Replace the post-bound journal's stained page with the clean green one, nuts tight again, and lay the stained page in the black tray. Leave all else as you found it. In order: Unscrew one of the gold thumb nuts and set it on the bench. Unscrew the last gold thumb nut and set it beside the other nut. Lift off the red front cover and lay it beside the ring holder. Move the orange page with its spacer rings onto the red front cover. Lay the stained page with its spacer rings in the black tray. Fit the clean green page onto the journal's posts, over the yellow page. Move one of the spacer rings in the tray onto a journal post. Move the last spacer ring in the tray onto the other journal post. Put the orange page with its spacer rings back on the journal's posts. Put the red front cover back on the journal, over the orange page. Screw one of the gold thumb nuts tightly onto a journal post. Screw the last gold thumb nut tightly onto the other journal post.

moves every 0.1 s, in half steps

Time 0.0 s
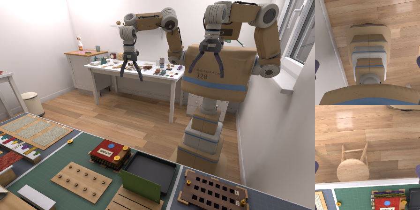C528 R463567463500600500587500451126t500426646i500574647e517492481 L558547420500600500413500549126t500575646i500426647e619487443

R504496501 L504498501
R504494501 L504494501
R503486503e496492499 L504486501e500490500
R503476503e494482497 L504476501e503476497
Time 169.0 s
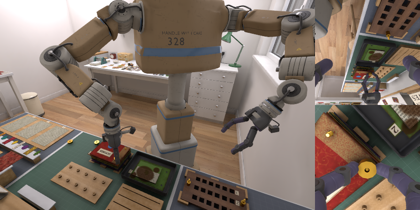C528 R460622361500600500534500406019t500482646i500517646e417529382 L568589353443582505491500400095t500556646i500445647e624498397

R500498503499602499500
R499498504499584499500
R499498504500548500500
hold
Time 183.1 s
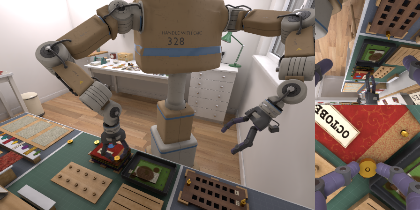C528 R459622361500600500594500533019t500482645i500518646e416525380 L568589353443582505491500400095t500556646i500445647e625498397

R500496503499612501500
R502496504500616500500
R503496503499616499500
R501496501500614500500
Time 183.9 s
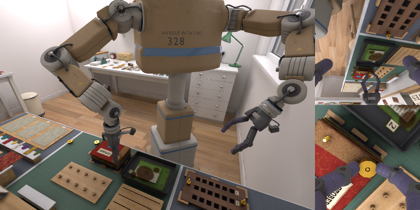C528 R459622361500600500510500400019t500482645i500518646e416529383 L568589353443582505491500400095t500556646i500445647e625498397

R500496503499600501500
R500496503499580501500
R500496503500546500500
R500496503500516500500
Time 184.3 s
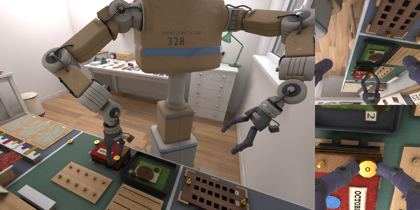C528 R459622361499600500462500407019t500482645i500518646e416530384 L568589353443582505491500400095t500556646i500445647e624498397

hold
hold
R501496501500496500500t500505499i500492498
R501496501500490500500t500499500i500499500
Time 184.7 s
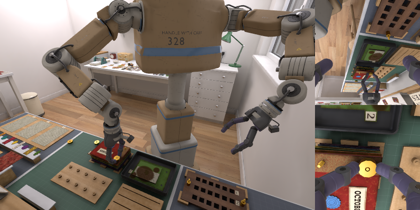C528 R459622361499600500464500407020t500482646i500518646e416530384 L568589353443582505491500400095t500556646i500445647e624498397

R500496503499472499500t500498500i500502500
R500496503499450499500t500496500i500504500
R502496504500422500500
R501496501499400501500t500498500
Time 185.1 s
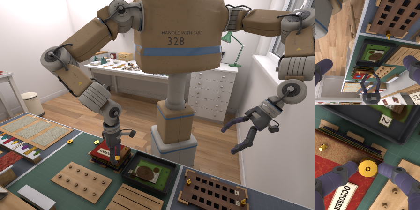C528 R459622362500600500509500400027t500478646i500522647e416529384 L568589353443582505491500400095t500556646i500445647e624498397

R501498501499392501500
R501498501500390500500i500501500
R500496503500392500500t500499500i500501500
R501496501499388501500e502486486
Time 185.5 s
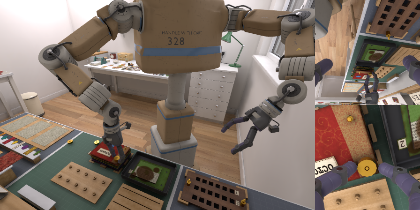C528 R459622361500600499580499440029t500477646i500523647e416527383 L568589353443582505491500400095t500556646i500445647e624498397

R502496504499390501500t500498500i500501500
R503496503500390500500
R500498503500390500500
R499496501500392500500
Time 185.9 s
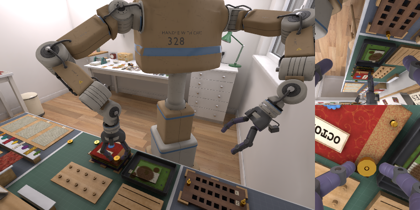C528 R459622361501600499599499517031t500476646i500523647e416525381 L568589353443582505491500400095t500556646i500445647e624498397

R500496503499388501500
R503498503499388501500
R503498503500392500500
R501496501500388500500
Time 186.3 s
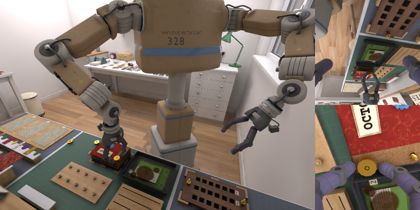C528 R459622361501600500553500585031t500476646i500523647e416523379 L568589353443582505491500400095t500556646i500445647e624498397

R500496503499390501500
R502496504499390501500
R503496503500392500500e509490484
R501498501500388500500
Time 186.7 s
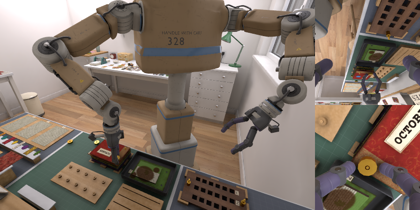C528 R459622361501600500473500596031t500476646i500523647e416521377 L568589353443582505491500400095t500556646i500445647e624498397

R499498501499390501500
R500496503499388501500
R502496504500388500500
R503496503500392500500
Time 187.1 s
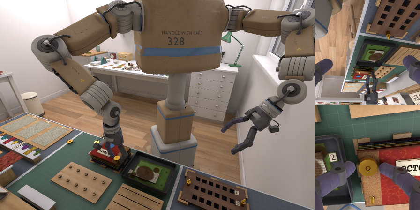C528 R459622361500600500410500544031t500476646i500523647e417520375 L568589353443582505491500400095t500556646i500445647e625498397

R500496503500392500500
R500496503500392500500
R501498501499406501500
R501498501499424501500
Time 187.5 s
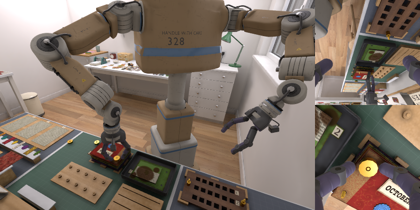C528 R459622361500600500402500479031t500476646i500523647e418518374 L568589353443582505491500400095t500556646i500445647e625498397

R500496503500452500500
hold
hold
hold
R501498501500502500500t500504500i500495500
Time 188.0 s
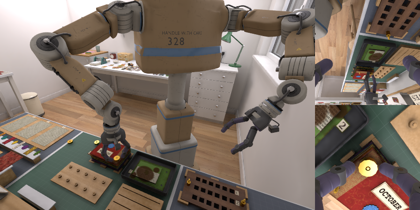C528 R459622361500600500409500458031t500476646i500523647e418518374 L568589353443582505491500400095t500556646i500445647e625498397

R501500501500504500500
R501498501500508500500t500504500i500495500
R500496503500514500500t500504500i500495500
R500498503500532500500t500504500i500499500e503498497
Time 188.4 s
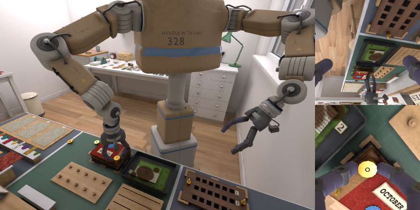C528 R459622361500600501407500464023t500480646i500519647e418518374 L568589353443582505491500400095t500556646i500445647e624498397

R500498503500552500500t500500501i500498499
R502498504500576500500t500505498i500491497
R500498503500596500500t500509496i500483494
R500496503500604500500t500513495i500480492
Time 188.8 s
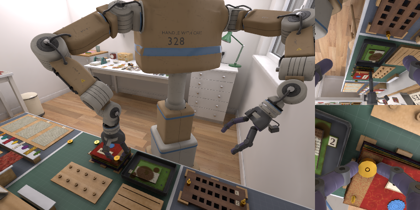C528 R459622361500600501401500517020t500481646i500518646e418519375 L568589353443582505491500400095t500556646i500445647e624498397

R503496503499608501500
R503496503499604501500t500513495i500481492
R503496503500606500500
R501496501500606500500
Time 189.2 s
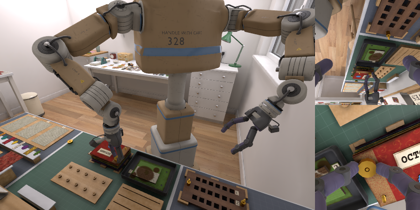C528 R459622361500600500445500583019t500481646i500517646e417521377 L568589353443582505491500400095t500556646i500445647e624498397

R501496501499604499500
R501496501499606499500e497502503
R501496501500606500500
R501496501500604500500
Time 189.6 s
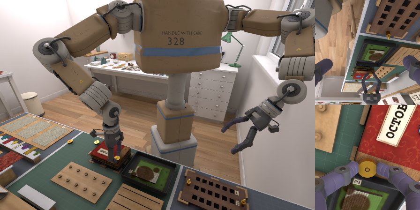C528 R459622361501600500511500599019t500481646i500517646e416522378 L568589353443582505491500400095t500556646i500445647e624498397

R503496503500606500500
R501496501500606500500
R501496501500606500500
R500496503500606500500
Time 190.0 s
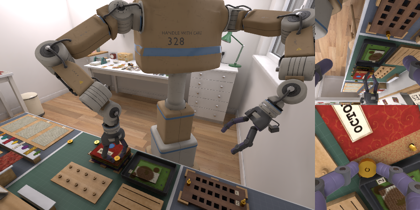C528 R459623361500600499584500554019t500481646i500517646e416524380 L568589353443582505491500400095t500556646i500445647e624498397

R500496503500604500500
R500496503500594500500
R500496503500576500500
R500496500500546500500
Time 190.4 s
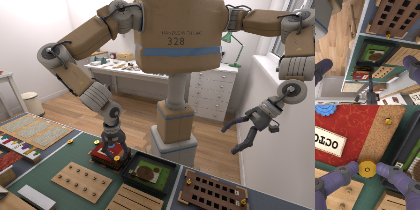C528 R459623361500600499599500488019t500481646i500517646e416526381 L568589353443582505491500400095t500556646i500445647e624498397

hold
hold
R500496503499530501500t500515494i500478491
R500496503500562500500t500518492i500473488e503500497
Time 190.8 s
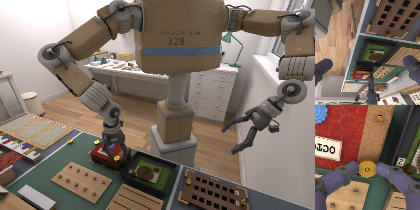C528 R459623361500600499596500472019t500481646i500517646e416527382 L568589353443582505491500400095t500556646i500445647e624498397

R501496501500572500500t500519492i500472487
R501496501500576500500
R501496501500574500500
R500496503500574500500
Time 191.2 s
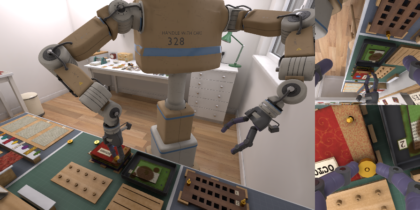C528 R459623361500600500572500431019t500482646i500517646e416527382 L568589353443582505491500400095t500556646i500445647e624498397

R500496503500574500500
R500496503500570500500
R499496501499544501500
hold
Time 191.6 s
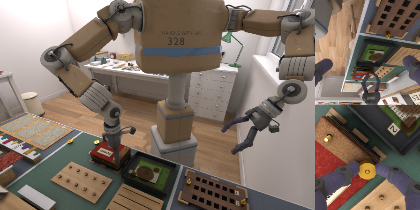C528 R460622361500600500527500404018t500483645i500517646e416529383 L568589353443582505491500400095t500556646i500445647e624498397

R496496502
hold
Rt500514494i500479491
R496496502500496500500t500505499i500492498
R494496500500488500500t500499500i500501500
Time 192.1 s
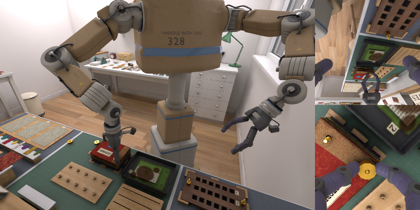C528 R460622361500600500527500404018t500482645i500517647e416529383 L568589353443582505491500400095t500556646i500445647e624498397

R496496499499470501500t500497500i500503500
R497496500499450501500t500496499i500505499
R499496501500422500500
R500498503500400500500t500498500
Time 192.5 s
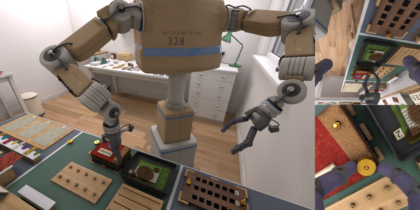C528 R459622361500600499560500420027t500478645i500521646e416528382 L567589353443582505491500400095t500556646i500445647e624498397

R503498503500392500500t500499500i500502500
R503496503500390500500t500499501
R500496503500388500500e502486486
R500496503500388500500
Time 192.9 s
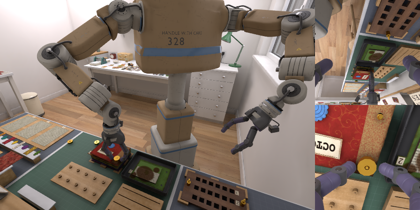C528 R459622361500600500598500479030t500476646i500523646e416526381 L568589353443582505491500400095t500556646i500445647e625498397

R500496503500388500500
R501496501500388500500
R502498504499390501500
R502498504499392501500
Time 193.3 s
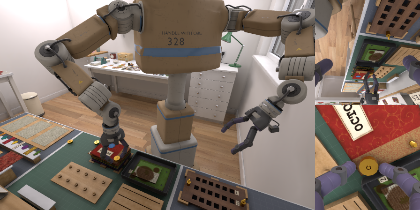C528 R459622361501600500581500559030t500476646i500523646e416524379 L568589353443582505491500400095t500556646i500445647e625498397

R501496501500404500500
R501496501500422500500
R500496503500452500500
hold
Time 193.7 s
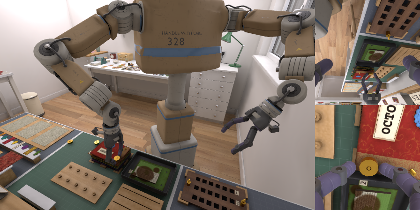C528 R459622361500600500527500596030t500476646i500523646e416523378 L568589353443582505491500400095t500556646i500445647e625498397

hold
hold
R502498504t500505500i500496501
R503498506
Rt500505500i500496500
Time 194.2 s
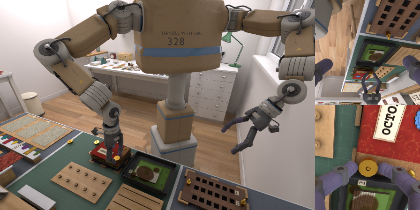C528 R459622361500600500526500597025t500480646i500521647e416523378 L568589353443582505491500400095t500556646i500445647e625498397

Rt500504500i500495500
Rt500507497i500489496
Rt500514494i500479491
R500498503500504500500t500519491i500472486
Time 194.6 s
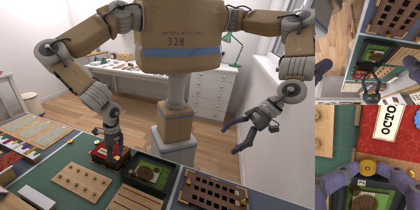C528 R459622361500600500526500597020t500482646i500518646e416523378 L568589353443582505491500400095t500556646i500445647e625498397

R500496503500530500500
R500496503500558500500t500519492i500473487
R500496503500572500500
R499496504499574501500
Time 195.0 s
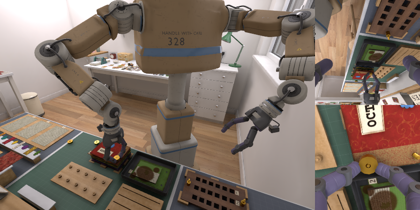C528 R460622361501600500564500577017t500484645i500517646e416524379 L568589353443582505491500400095t500556646i500445647e625498397

R496498507500576500500e503502500
R495500509501570501500
R493500510501544501500
R493500513501516501500i500478490
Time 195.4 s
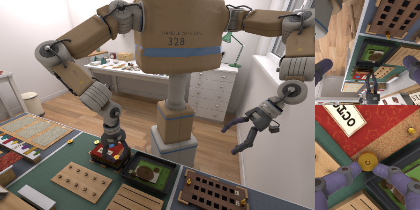C528 R460622360501600499589500546013t500485645i500514645e416524379 L568589353443582505491500400095t500556646i500445647e625498397

hold
hold
R500496503500500500500
hold
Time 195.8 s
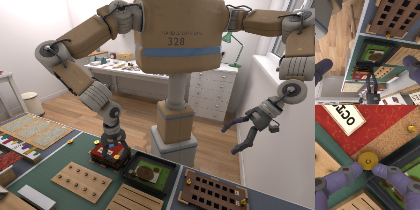C528 R460622359501600498589500545006t500488644i500511644e416524379 L568589353443582505491500400095t500556646i500445647e625498397

Rt500516493i500477490
R496500510
Rt500510496i500482491
Rt500511496
